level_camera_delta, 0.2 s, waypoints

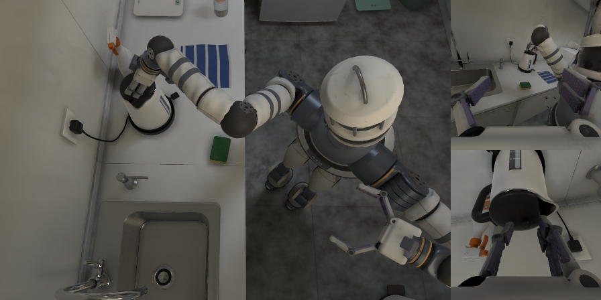R -289 850 491, -53 85 5, -18 -5 -98, 46. L 267 702 77, -82 20 53, 48 -25 84, 120. Camera 1104, -1 95 31, 100 1 0

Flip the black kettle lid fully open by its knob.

R499504500500500500500 L500500500
